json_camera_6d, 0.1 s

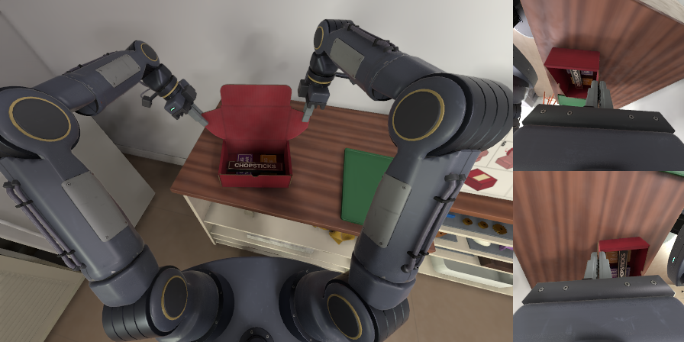R 154 -169 636, -8 57 82, -3 82 -57, 2. L -169 -162 655, 53 49 69, 2 -82 57, 2. Base. Head 0 55. Camera 1408, 0 -57 -82
{"right": {"position": [0.154, -0.169, 0.636], "rotation": [0.996, 0.070, 0.054, -0.026, 0.820, -0.572], "gripper": 0.002}, "left": {"position": [-0.169, -0.162, 0.655], "rotation": [-0.846, 0.295, 0.443, 0.015, -0.818, 0.575], "gripper": 0.002}, "base": [0.000, 0.000, 0.000], "head": [0.002, 0.960]}

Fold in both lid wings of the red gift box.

{"right": {"position": [0.153, -0.168, 0.635], "rotation": [0.995, 0.098, 0.034, -0.061, 0.818, -0.572], "gripper": 0.000}, "left": {"position": [-0.169, -0.160, 0.654], "rotation": [-0.846, 0.320, 0.426, -0.019, -0.818, 0.576], "gripper": 0.000}, "base": [0.000, 0.000, 0.000], "head": [0.002, 0.959]}
